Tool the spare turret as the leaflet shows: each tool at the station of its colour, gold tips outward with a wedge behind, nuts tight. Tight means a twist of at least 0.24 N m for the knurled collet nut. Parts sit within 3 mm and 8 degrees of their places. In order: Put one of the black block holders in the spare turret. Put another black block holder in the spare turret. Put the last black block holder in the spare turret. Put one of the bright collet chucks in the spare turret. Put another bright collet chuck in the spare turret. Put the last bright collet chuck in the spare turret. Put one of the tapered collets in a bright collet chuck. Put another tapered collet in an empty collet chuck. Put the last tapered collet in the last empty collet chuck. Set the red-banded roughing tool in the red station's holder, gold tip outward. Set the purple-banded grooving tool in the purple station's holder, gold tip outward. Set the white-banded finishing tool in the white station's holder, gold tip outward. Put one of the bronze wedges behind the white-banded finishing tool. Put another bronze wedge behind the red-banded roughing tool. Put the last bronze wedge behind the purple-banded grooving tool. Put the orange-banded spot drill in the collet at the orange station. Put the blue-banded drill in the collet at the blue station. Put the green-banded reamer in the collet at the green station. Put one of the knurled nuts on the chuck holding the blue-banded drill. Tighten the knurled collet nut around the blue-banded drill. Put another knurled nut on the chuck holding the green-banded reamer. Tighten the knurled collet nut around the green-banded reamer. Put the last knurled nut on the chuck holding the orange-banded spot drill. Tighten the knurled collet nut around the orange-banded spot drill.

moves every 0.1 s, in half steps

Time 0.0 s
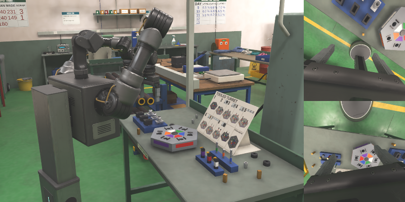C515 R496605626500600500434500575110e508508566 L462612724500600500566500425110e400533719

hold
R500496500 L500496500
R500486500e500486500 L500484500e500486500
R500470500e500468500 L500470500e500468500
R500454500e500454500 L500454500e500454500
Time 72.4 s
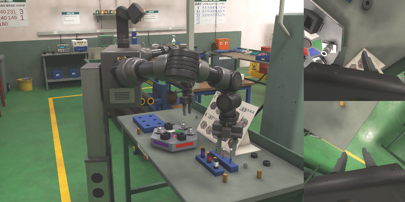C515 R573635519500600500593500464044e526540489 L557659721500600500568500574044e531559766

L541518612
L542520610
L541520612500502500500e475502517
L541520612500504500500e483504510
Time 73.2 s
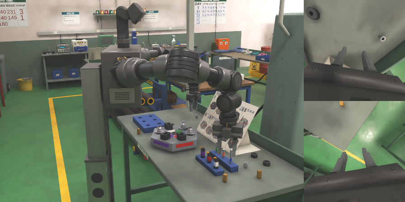C515 R573635519500600500593500464044e526540489 L573666765500600500570500571044e523562772

L542520610501504498500
L537526599
L531536583
L522540555502502501500
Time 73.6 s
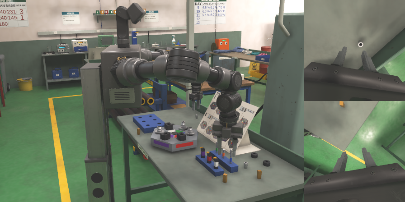C515 R573635519500600500593500464044e526540489 L581671784500600499571500570044e530569767

L511540529
L506528507
hold
hold
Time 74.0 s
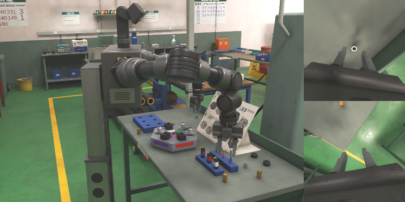C515 R573635519500600500593500464044e526540489 L582677788500600500572500570044e534575762

hold
L500500500
L500504500
L501514498
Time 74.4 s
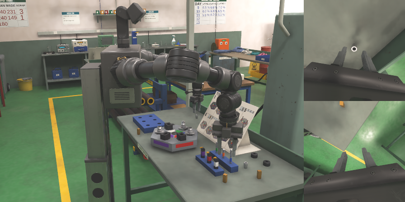C515 R573635519500600500593500464044e526540489 L582677788500600500572500570044e534575762

L501528498
L501536498
L501536498
L500524500
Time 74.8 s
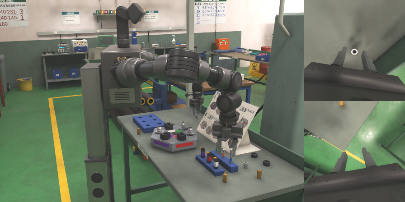C515 R573635519500600500593500464044e526540489 L582683788500600500572500570044e536581759

hold
hold
hold
hold
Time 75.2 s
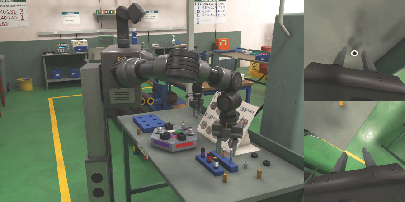C515 R573635519500600500593500464044e526540489 L582685788500600500572500570044e536582758

hold
L500500500498500499460
L500500500498500499460
L500500500500500500460
L500498500500500500466
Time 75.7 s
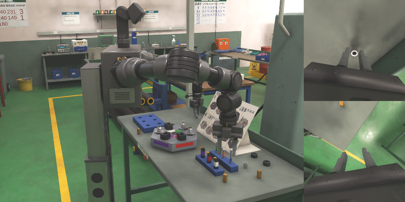C515 R573635519500600500593500464044e526540489 L582685788500600499572500570020e536582758

hold
hold
L499488497
L497468492
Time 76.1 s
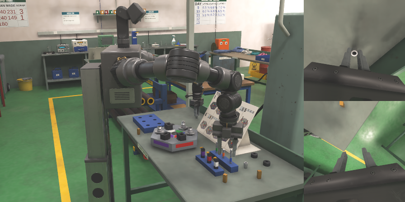C515 R573635519500600500593500464044e526540489 L582684788500600499572500570019e535581759

L492450473500504500500
L486440442500508500500
L479444412500512500500e455442548
L476454396500514500500
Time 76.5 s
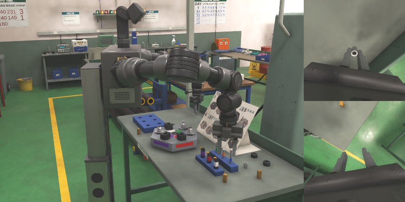C515 R573635519500600500593500464044e526540489 L580674778501600500575500567019e529569767

L474466390500516500500
L473472386499516502500
L473474386499516502500
L473474386499516502500
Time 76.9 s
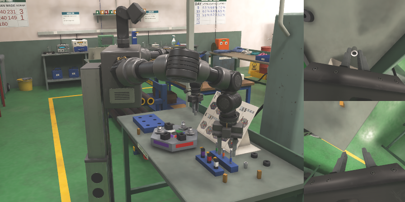C515 R573635519500600500593500464044e526540489 L575668757501600500581499558019e526565771

L473472388499516502500
L473472386497516501500e522484484
L474474390499516502500e530484476
L474474388500516500500e534488471
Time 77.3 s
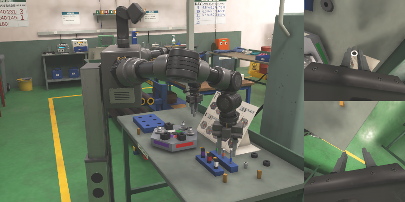C515 R573635519500600500593500464044e526540489 L570662735500600500587500549019e529562768

L473472388500514500500e542490464
L474472388500514500500e548488455
L474472388499516502500e554488447
L474474388499516502500e556488442
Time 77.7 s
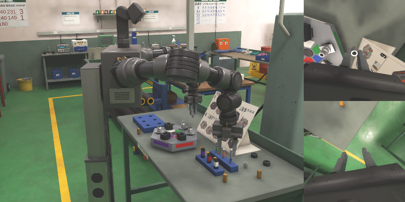C515 R573635519500600500593500464044e526540489 L566658716501600501591499541019e538560759

L474474390499516502500
L474472388500516500500
L474472388500516500500
L474474388498514499500e553484408
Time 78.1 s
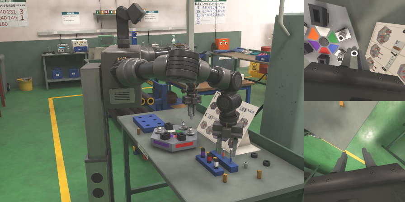C515 R573635519500600500593500464044e526541489 L560652692500600500595499530019e549558745

L475484397498514499500e549470402
L478500414500512500500e542478409
L484514441499508502500
L492524468499504502500
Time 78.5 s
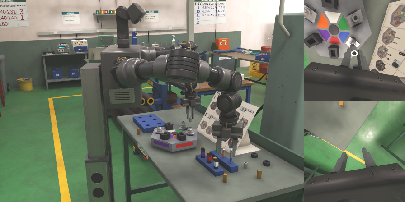C515 R573635519500600500593500464044e526540489 L556651674500600500597499522019e558554728

L497524492
L499514502
hold
hold
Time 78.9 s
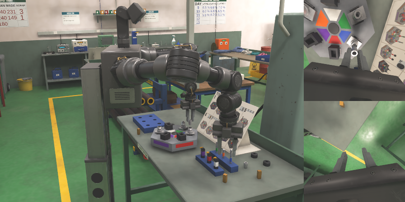C515 R573635519500600500593500464044e526540489 L556654673500600500598500522019e558557727

hold
hold
hold
L502512501
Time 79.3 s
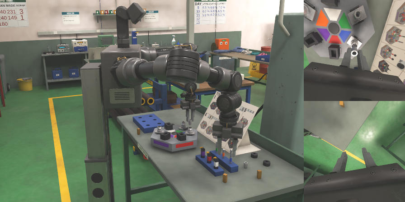C515 R573635519500600500593500464044e526540489 L556654673500600500598500522019e558557727

L501526498
L501538498
L500540500
L500536500
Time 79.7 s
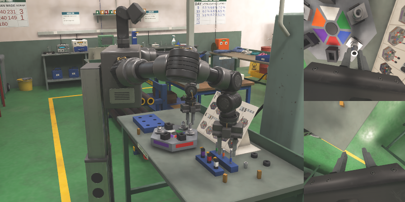C515 R573635519500600500593500464044e526540489 L556660673500600500598500522019e558562726

L500528500498500499500
L500516500
hold
hold
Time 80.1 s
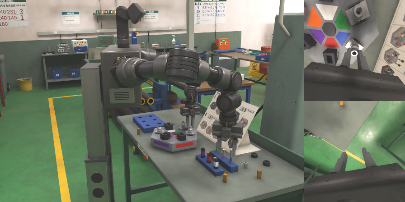C515 R573635519500600500593500464044e526540489 L556664673500600499598500522019e558565726

hold
L500502500500500500521
hold
hold
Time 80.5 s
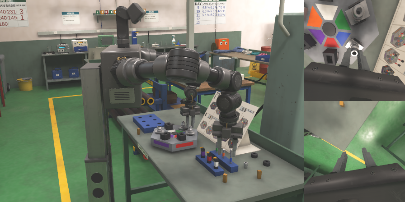C515 R573635519500600500593500464044e526540489 L556664673500600499598500522027e558565726

L500500500
hold
hold
R491506507 L499488502
